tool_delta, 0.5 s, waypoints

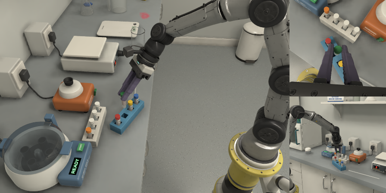R -72 565 605, -53 81 -24, -42 0 91, 17. Camera 693, 0 69 73, 100 0 0

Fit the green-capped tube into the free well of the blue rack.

R480494532500500500497
